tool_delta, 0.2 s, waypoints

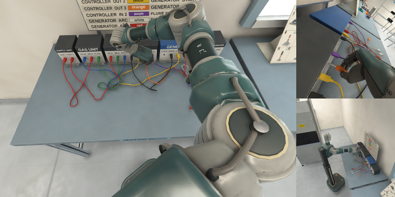R -13 579 568, 4 99 15, 100 -4 -2, 7, tips 15 34 124, 24 57 126, 7 55 125, -10 42 56, -22 42 51. Base. Head -37 60. Camera 1437, 0 87 49, 100 0 0

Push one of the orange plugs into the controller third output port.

R508499501500500500493t501516495i498490497m499491496r500499501l500500500 B500500500 E500500
